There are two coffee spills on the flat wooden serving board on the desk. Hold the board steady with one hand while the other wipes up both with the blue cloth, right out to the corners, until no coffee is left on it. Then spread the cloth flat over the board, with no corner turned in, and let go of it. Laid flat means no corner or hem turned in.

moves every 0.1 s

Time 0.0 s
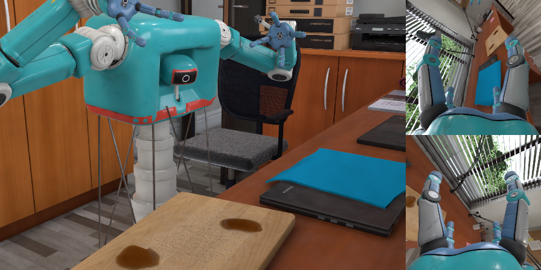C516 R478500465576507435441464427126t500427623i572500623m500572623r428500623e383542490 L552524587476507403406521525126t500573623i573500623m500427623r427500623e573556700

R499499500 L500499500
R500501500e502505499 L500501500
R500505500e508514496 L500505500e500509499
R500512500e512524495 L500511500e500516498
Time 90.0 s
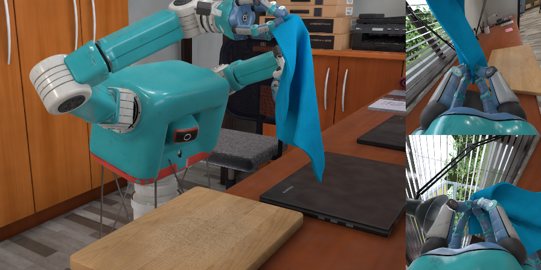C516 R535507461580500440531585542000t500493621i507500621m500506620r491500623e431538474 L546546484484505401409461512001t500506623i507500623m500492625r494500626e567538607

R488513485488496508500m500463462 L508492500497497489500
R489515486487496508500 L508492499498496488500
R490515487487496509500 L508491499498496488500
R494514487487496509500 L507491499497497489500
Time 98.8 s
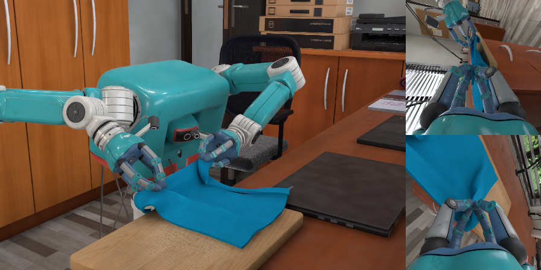C516 R480584456572557461462487409003t500490622i504500620m500507621r492500621e375554505 L502583495453508412430558543000t500506623i506500623m500492625r494500626e561551599

hold
R499498500500500500500
hold
R499498500
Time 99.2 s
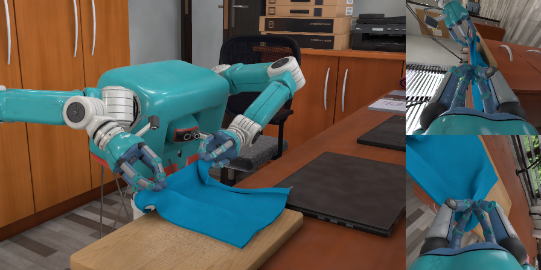C516 R481584456572558462461488409003t500490622i504500620m500507621r492500621e375554505 L502583495453508412430558543000t500506623i506500623m500492625r494500626e561551599

hold
hold
Rt500525481i472500472m500468469r533500470
Rt500508493i491500491m500488489r513500490
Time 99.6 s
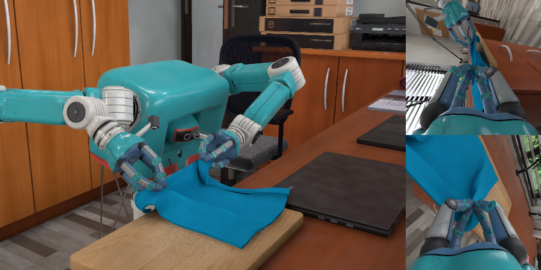C516 R481584456572557462461488409004t500490622i504500620m500507621r492500621e375554505 L502583495453508412430558543000t500506623i506500623m500492625r494500626e562551599

Rt500492500i513500501m500510500r491500500
Rt500487502i518500503m500515502r487500502
Rt500483505i521500505m500515502r487500502
R499499500t500492502i513500503
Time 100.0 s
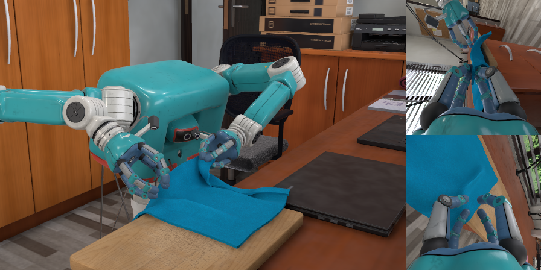C516 R480584456572558461461487409030t500478623i521500623m500521623r479500623e375554505 L503583495453508412430558543000t500506623i506500623m500492625r494500626e562551599

Rt500498500i504500501m500503501r497500501
Rt500498500i502500500m500502500r498500500
R499494498t500490500i509500500m500509500r491500500
R497490495499501501500t500482500i518500500m500518500r482500500
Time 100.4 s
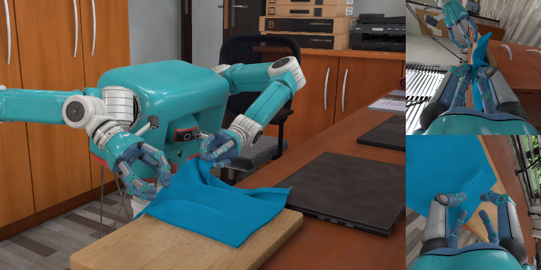C516 R480583455572558461461487409042t500472623i527500623m500527623r473500623e375554505 L503583495453509412430557543000t500506623i506500623m500492625r494500626e562551599

R497491496t500476500i525500500m500525500r475500500 Le503506501
R499496499500501500500t500480500i521500500m500521500r478500500 Le506515501
Le507517502
Le506516502
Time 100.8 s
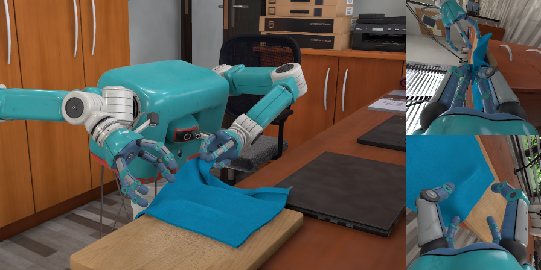C516 R480582454571558460460486409087t500449624i550500624m500550624r450500624e376554505 L503583495453509412430557543000t500506623i506500623m500492625r494500626e564555600

R498490496501502500500 L500499501500499500500
R497477490502505500500 L503500503501496500500
R503471482503508501500 L506500505502493499500e493471500
R514471475504509501500 L509501507502490499500
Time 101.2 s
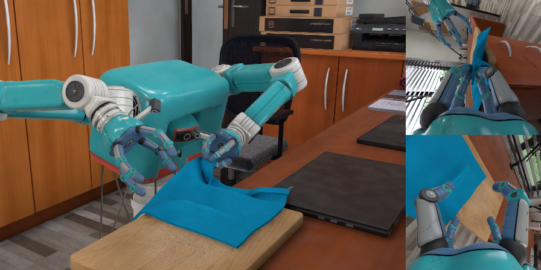C516 R481573448567560456453489413089t500448623i551500623m500551623r448500624e378552502 L505584496459510409428557539000t500506623i506500623m500492625r494500626e564551600

R526478472505510501500m500501500 L511502507502489499500e492475500
R534488473505510501500 L510502507503489499500e496484503
R538494473504510501500 L507501506503492499500e497490501
R538496473504510501500 L504500504501495499500t500467469e498493501
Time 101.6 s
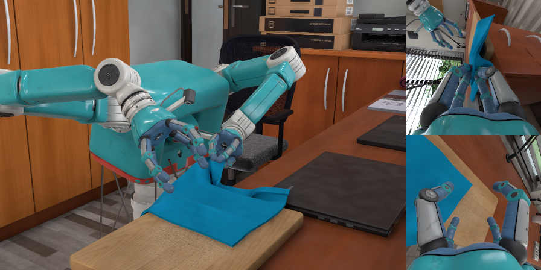C516 R494569438560564452442493419090t500448623i551500623m500551623r448500624e394545487 L509585499472513405423556531000t500505623i506500623m500492625r494500626e561543601

R538497474504511501500 L502500502500497499500t500472474i463500460m500540457r543500454e498496500
R539498475504511501500 Lt500490489i482500483m500521481r523500478
R535503477504509500500 Lt500511499i508500498m500494496r494500495
R529510480503508500500 Lt500518501i517500501m500485499r483500498
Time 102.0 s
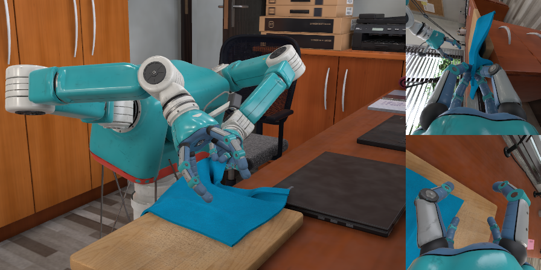C516 R512570425551569448430498429090t500448623i551500623m500552623r448500624e414541477 L509585499474514404423557529007t500510621i510500621m500489622r490500623e561542600

R520511486502507500500 Lt500520502i519500502m500483500r482500498
R512509493501504501500 Lt500515501r484500500
R504505497500502500500 Lt500504500i506500500m500494500r494500500
Lt500501500i503500500m500497500r497500501
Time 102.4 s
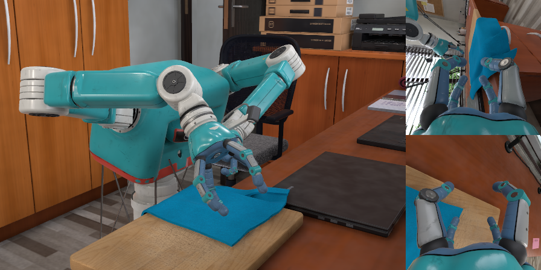C516 R517574422547570446426499433090t500448623i551500623m500552623r448500624e423541474 L509585499474514404423557529038t500526623i525500623m500475623r475500622e561542600

R499499501500500500500 L500496506502500501500t500502501i503500500m500497501r496500501
R500499501 L503493514504499503500e500480508
L507488524506498504500t500502500e498464515
L511482532508498506500m500499500r499500500e496453523
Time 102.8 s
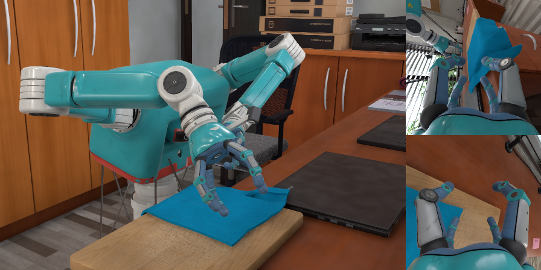C516 R517574422547570447426499433090t500448623i551500623m500552623r448500624e423541474 L511583505475518405421552531043t500528623i528500623m500472624r471500623e561534604

L515479536509498507500e494448530
L517476536509497507500e498454535
L518475534510497508500e505465538
L519475532510497508500e509472541
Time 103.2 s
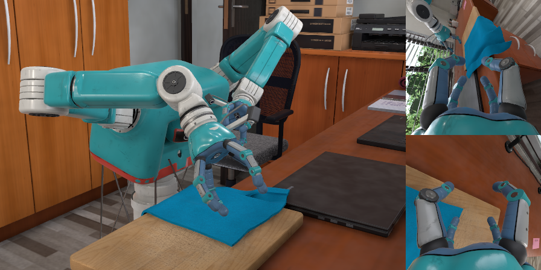C516 R517574422547570447426499433090t500448623i551500623m500552623r448500624e423542474 L519573522476529407413536534043t500529623i528500623m500472623r471500623e560515619

L518476529509497507500e509478540
L515478526508498506500
L512482520506499505500
L508488513504499503500
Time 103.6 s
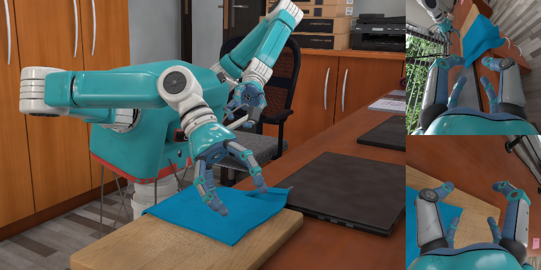C516 R517574422547570447426499433090t500448623i551500623m500552623r448500624e423542474 L525565532475536410410525535043t500529623i528500623m500472623r471500623e563507635

L503494507503499501500
L501497503
L500498501
hold
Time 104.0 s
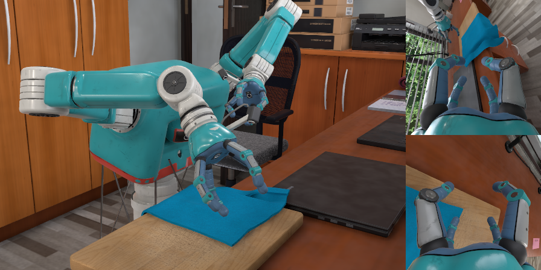C516 R517574422547570447426499433090t500448623i551500623m500552623r448500624e423542474 L526564533476538411409524535043t500529623i528500623m500472623r471500623e563505637

hold
hold
hold
hold
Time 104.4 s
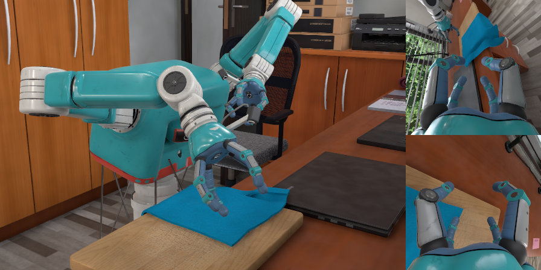C516 R517574422547570447426499433090t500448623i551500623m500552623r448500624e423542474 L526564533476538411409524535043t500529623i528500623m500472623r471500623e563505637

hold
hold
R495501503
R487507509
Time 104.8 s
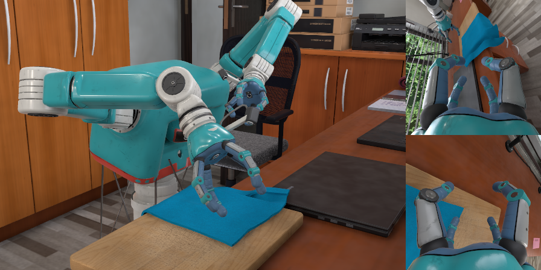C516 R515575423547570447426499433090t500448623i551500623m500552623r448500624e422542474 L526564533476538411409524535043t500529623i528500623m500472623r471500623e563505637

R480513513
R478515514
R483514511
R491515506
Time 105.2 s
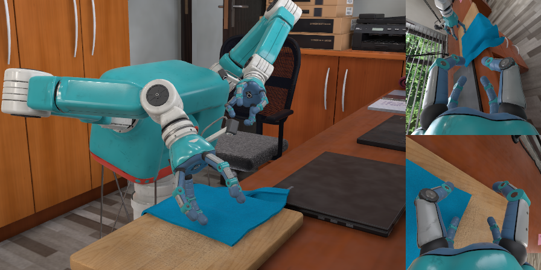C516 R507582428547570446426499433090t500448623i551500623m500552623r448500624e413543477 L526564533476538411409524535043t500529623i528500623m500472623r471500623e563505637

R497513502
R499507500
R500504500
R500502499r495500500
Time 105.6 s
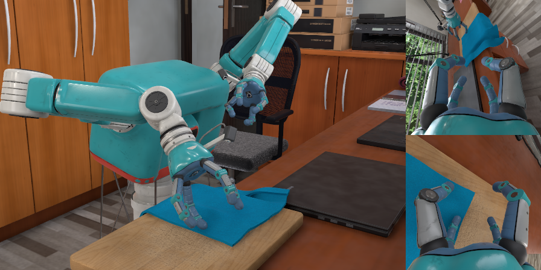C516 R507584429547570447426499433090t500448623i551500623m500552623r453500623e412543477 L526564533476538411409524535043t500529623i528500623m500472623r471500623e563505637

R500501498r494500500
R499500494r492500500
R497500489r491500500
R496501483r491500500
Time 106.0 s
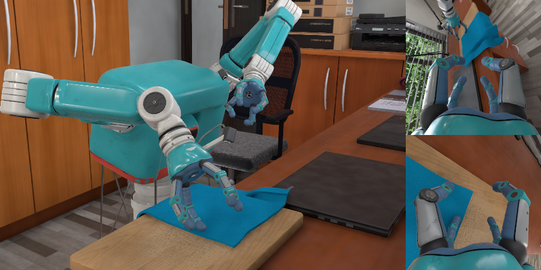C516 R507584426547571447426499433090t500448624i551500623m500552623r452500623e412543477 L526564533476538411409524535043t500529623i528500623m500472623r471500623e563505637

R494501477r490500500
R493501471
R492502469r490500500
R491502468r490500499
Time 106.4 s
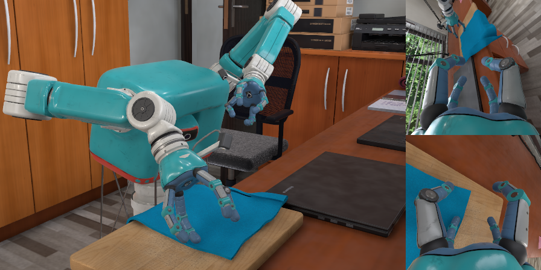C516 R505584416547571447426500433090t500448624i551500623m500552623r451500623e414544476 L526564533476538411409524535043t500529623i528500623m500472623r471500623e563505637

R491501468
R491502468r489500499
R491502468
R491502467
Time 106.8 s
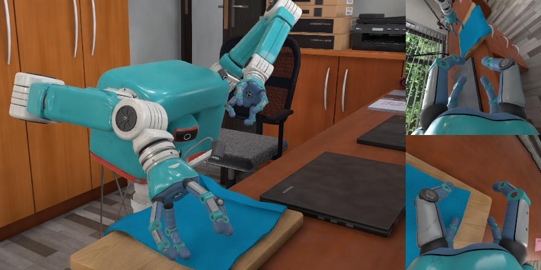C516 R501583401547571447426500433090t500448623i551500623m500552623r448500623e418545474 L526564533476538411409524535043t500529623i528500623m500472623r471500623e563505637

R492502469
R493503472
R494502477
R495502484r492500500
